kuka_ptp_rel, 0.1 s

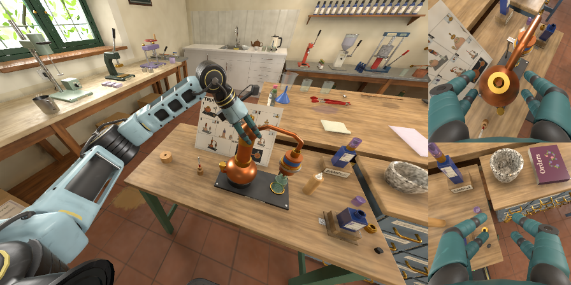R joints 73 106 -69 113 -101 62 -59, 449 -539 228, 54 -19 -82, -34 -94 0, 39, tips 19 -28 131, 19 28 131, -19 28 131, -19 -28 131. L joints 79 28 -56 91 -97 83 -96, 551 19 298, 26 -52 -81, -90 -44 -1, 79, tips 19 47 131, 19 -48 131, -19 -47 131, -19 48 131. Torso joints 680. Base. Head 16 41. Camera 134 21 588, 72 21 -66, 27 -96 0

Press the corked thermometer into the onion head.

R: GRIP(39.5)
L: PTP_REL {A1 1.62, A2 -0.11, A3 0.63, A4 -0.54, A5 0.80, A6 1.50, A7 0.74}
L: GRIP(71.3)
L: SET_thumb({thumb_x -0.1, thumb_y -7.3, thumb_z 0.0})
L: SET_index({index_x 0.0, index_y 5.6, index_z 0.0})
L: SET_middle({middle_x 0.0, middle_y 5.6, middle_z 0.0})
L: SET_ring({ring_x 0.0, ring_y -6.5, ring_z 0.0})
